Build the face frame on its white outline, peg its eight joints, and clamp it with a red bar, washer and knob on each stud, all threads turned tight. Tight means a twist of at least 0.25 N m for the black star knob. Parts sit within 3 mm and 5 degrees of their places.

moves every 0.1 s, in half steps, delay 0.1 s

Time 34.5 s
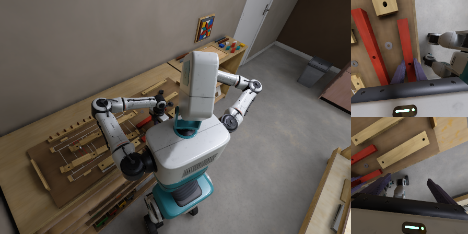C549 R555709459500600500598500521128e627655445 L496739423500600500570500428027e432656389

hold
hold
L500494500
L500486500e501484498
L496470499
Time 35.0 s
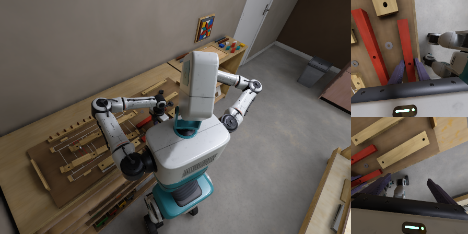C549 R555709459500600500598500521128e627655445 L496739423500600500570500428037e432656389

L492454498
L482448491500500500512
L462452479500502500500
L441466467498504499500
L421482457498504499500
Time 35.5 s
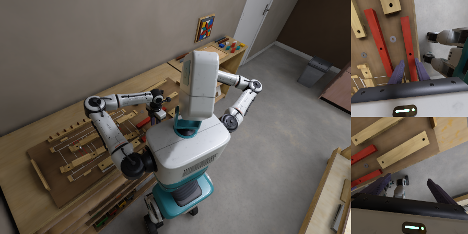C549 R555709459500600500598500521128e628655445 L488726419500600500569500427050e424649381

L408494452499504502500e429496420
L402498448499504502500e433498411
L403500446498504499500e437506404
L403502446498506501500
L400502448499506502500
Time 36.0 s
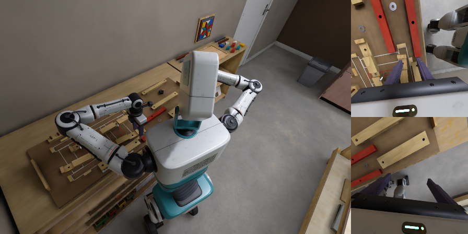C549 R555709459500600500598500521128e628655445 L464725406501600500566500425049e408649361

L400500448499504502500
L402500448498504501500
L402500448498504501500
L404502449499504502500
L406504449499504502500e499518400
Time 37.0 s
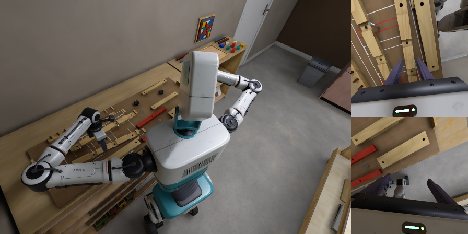C549 R555709459500600500598500521128e627655445 L420730382500600500560500420049e399661310

hold
hold
hold
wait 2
L500510500
L500522500
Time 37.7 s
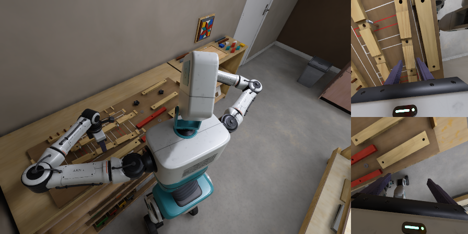C549 R555709459500600500598500521128e627655445 L419730382500600500560500420049e399661310

L501530498
L501534498
L500530500
L500522500
L500512500
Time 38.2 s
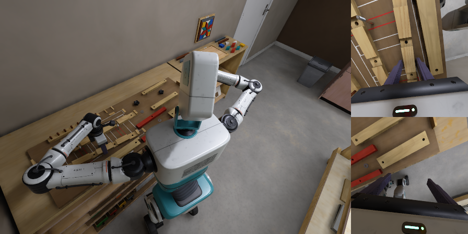C549 R555709459500600500598500521128e627655445 L419738382500600500560500420049e399663310

hold
hold
L500500500500500500460
L499500502500500500460
L499500502500500500460
L500500500
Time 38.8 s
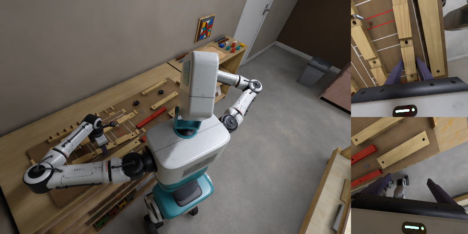C549 R555709459500600500598500521128e627655445 L419739382500600500560500420038e399663311

L500500500501500498490
L500500500501500498490
L500500500500500500490
hold
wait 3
L500490500
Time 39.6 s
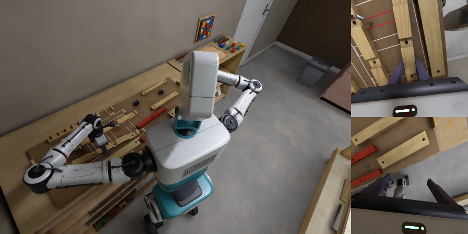C549 R555709459500600500598500521128e627655445 L419739382500600500560500420038e399663310

L500476500
L500456500500498500500
L499440502500494500500
L494440507500484500500
L490450514500470500500
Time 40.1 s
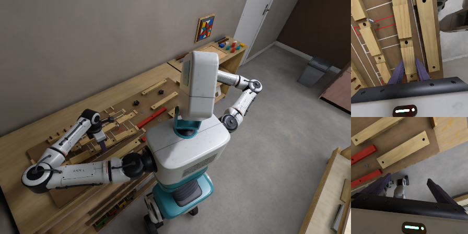C549 R555709459500600500598500521128e627655445 L419729382500600500563500422038e399661310

L486470519500454500500e499480518
L485486523500442500500e499482520
L482494526500438500500
L480498528500436500500
L480500528500434500500
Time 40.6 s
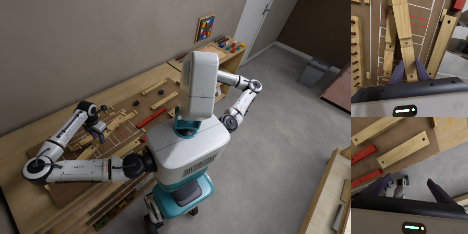C549 R555709459500600500598500521128e627655445 L414723389500600500595500469038e399657316

L480500526502434501500
L480500526502434501500
L482500528500434500500
L482498528500434500500
L482498526500434500500e500488521
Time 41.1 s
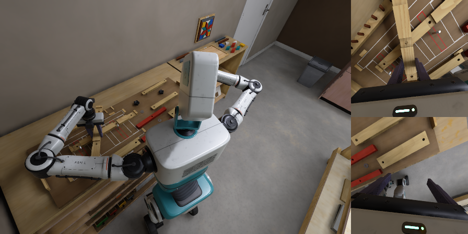C549 R555709459500600500598500521128e627655445 L409723396500600500596500526038e398657321

L480500526500434500500
L480498528502434501500
L480500526499434502500
L480500526499434502500
L482500528500434500500
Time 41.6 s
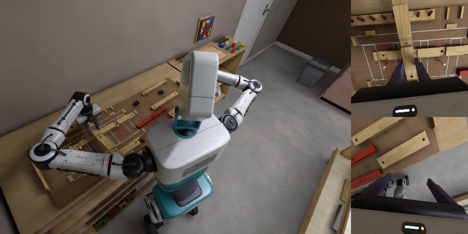C549 R555709459500600500598500521128e627655445 L404723404500600500556501583038e399655329

L482498528502434501500e503490526
L480498526502436501500
L480498526502434501500
L482500526500434500500
L482500528500434500500
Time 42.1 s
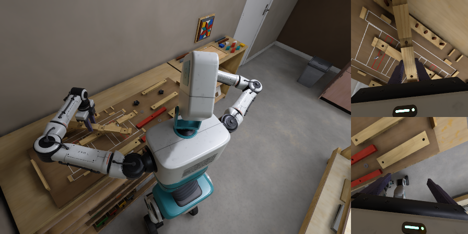C549 R555709459500600500598500521128e627655445 L398723412500600500495500600038e400654337

L480498528502434501500e505494526
L482498526502436501500e506492524
L483506524500440500500e507496529
L484516520500448500500
L489526516502462501500
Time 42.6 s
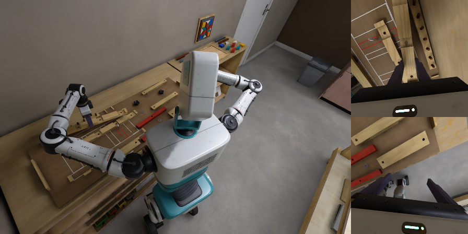C549 R555709459500600500598500521128e627655445 L394725418500600500443500582038e401653343

L493532511502474501500
L497530503500488500500
L498522501
L500512500499500502500
hold
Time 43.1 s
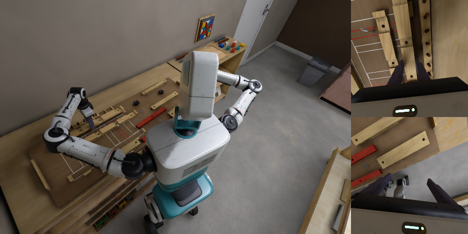C549 R555709459500600500598500521128e627655445 L392732420500600500431500572038e401656346

L500498500500498500500
hold
hold
hold
L500508500
L500518500501498498500
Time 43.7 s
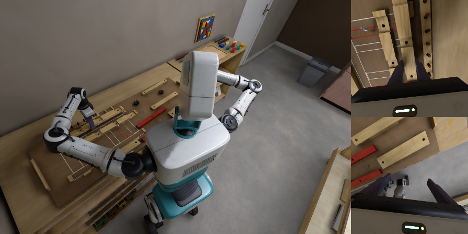C549 R555709459500600500598500521128e627655445 L392732420500600500430500571038e401656346

L500524500
L501522498
L499514498502500501500
L499506498
L497502497
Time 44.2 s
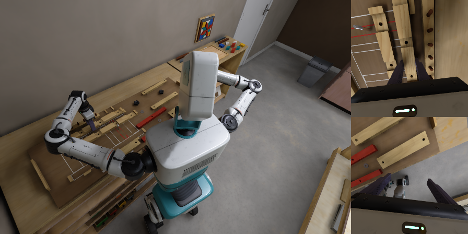C549 R555709459500600500598500521128e627655445 L392737420501600501429500571038e401659345

L495502496
L497504497
L497508497498500499500
L495510496498500499500
L494508498498500501500
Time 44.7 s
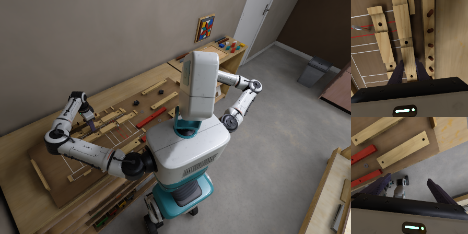C549 R555709459500600500598500521128e628655445 L392738420501600501429500571038e401659345

hold
L496502499
L496502499
hold
hold
L497502497499498502510
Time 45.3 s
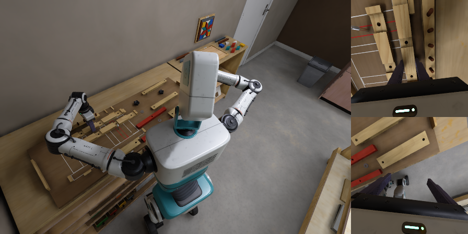C549 R555709459500600500598500521128e627655445 L392739420501600500430500571038e401660346

L497502497499498502509
hold
hold
L500498500500500500500
L501488502
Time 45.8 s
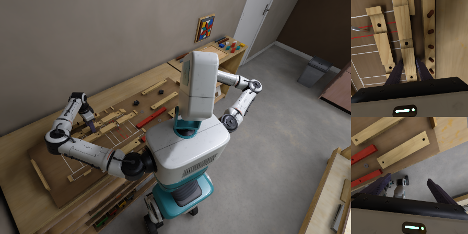C549 R555709459500600500598500521128e627655445 L391740419500600500429500571047e401660346

L502474501
L502458499500504500500e501478496
L506448493500512500510e501472490
L518448486500528500500
L529458479500546500500
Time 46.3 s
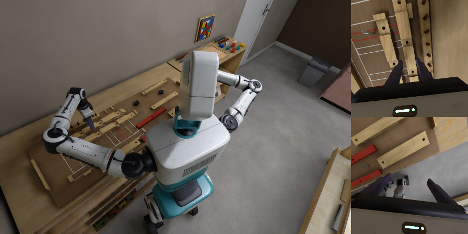C549 R555709459500600500598500521128e627655445 L393728418500600500438500578057e401654343

L538474469498566499500
L546490461498580499500
L551498458500586500500
L553500459500588500500e496500463
L553500459498588499500e497498466
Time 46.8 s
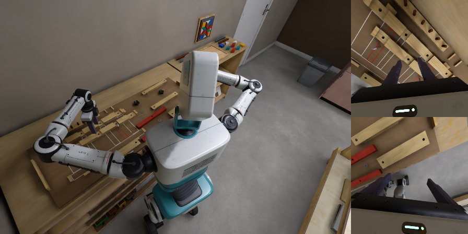C549 R555709459500600500598500521128e627655445 L404725409499600501499499600057e399655335

L553500459499588498500e498502470
L551502458499590498500e498506470
L551500458498590499500e499506475
L553500459498588499500e499504475
L553500459498588499500e500502477
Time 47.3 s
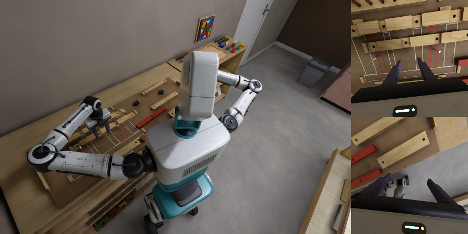C549 R555709459500600500598500521128e627655445 L419725397499600500575500566057e398655326

L553500459498588499500e500504479
L553500459499588498500e500506479
L553500459499588498500e500502479
L551502458498588499500
L550504460500586500500
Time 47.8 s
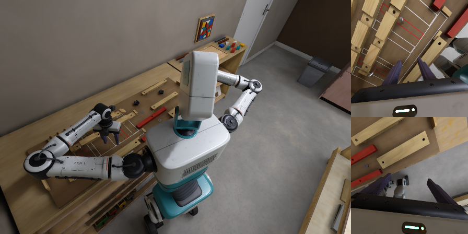C549 R555709459500600500598500521128e627655445 L435725384500600500598500478057e399656319

L547508463500580500500
L538514469498566499500
L527518478499548498500
L516520488499528498500
L508518494500512500500
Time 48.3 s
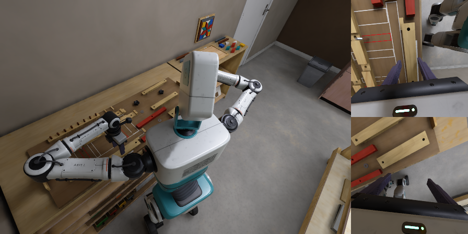C549 R555709459500600500598500521128e627655445 L444729377500600500572500430057e398659318

hold
hold
L500500500
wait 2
L499510498
L497522495500502500500
